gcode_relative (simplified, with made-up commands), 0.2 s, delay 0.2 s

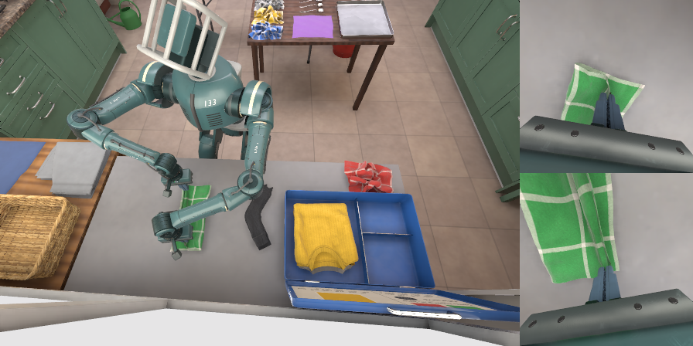R 363 -28 809, 1 0 -100, 41 -91 0, 2. L 565 71 810, 1 -1 -100, 42 -91 2, 2. Base. Camera 638 452 1725, -42 -18 -89, -31 95 -5

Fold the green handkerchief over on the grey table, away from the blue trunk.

T1 G91 G1 X1.5 Y-1.3 Z-3.0 A0.0 B-0.1 C-1.5 S11.6
T2 G91 G1 X2.8 Y-2.3 Z-3.6 A-0.2 B0.1 C-1.6 S17.2
